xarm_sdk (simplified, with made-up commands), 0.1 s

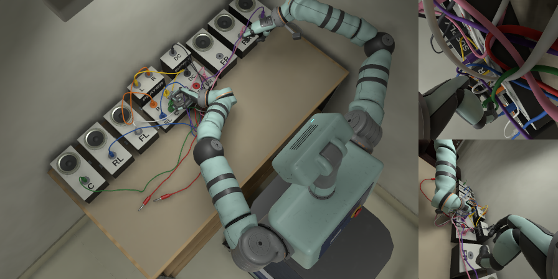R 563 -299 231, 16 20 -97, 61 75 26, 12, tips 14 22 91, 14 57 91, 6 37 62. L 653 26 88, 29 92 -27, -96 29 -3, 1, tips 14 -31 90, 15 -51 92, 6 -38 52. Base. Camera 132 372 1421, 23 -24 -94, -73 -68 0
right.set_servo_cartesian([562.6, -298.5, 231.0, 165.0, -0.1, 141.1])
right.set_gripper_position(128)
right.move_thumb(14.3, 22.1, 90.9)
right.move_index(14.3, 56.8, 91.4)
right.move_middle(5.6, 36.7, 62.2)
left.set_servo_cartesian([653.0, 25.9, 87.6, -172.7, 74.1, -99.9])
left.set_gripper_position(13)
left.move_thumb(14.3, -30.6, 90.4)
left.move_index(15.0, -51.1, 91.8)
left.move_middle(5.6, -37.7, 52.3)
base.move(0.0, 0.0, 0.0)

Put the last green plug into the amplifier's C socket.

right.set_gripper_position(132)
right.move_thumb(14.6, 21.6, 90.7)
right.move_index(14.3, 57.5, 91.5)
right.move_middle(5.6, 36.7, 62.1)
left.set_servo_cartesian([654.1, 28.1, 85.7, -172.8, 74.2, -100.0])
left.set_gripper_position(0)
left.move_thumb(15.8, -41.1, 84.4)
left.move_index(17.1, -40.2, 85.9)
left.move_middle(5.5, -37.7, 52.3)
base.move(0.0, 0.1, 0.0)
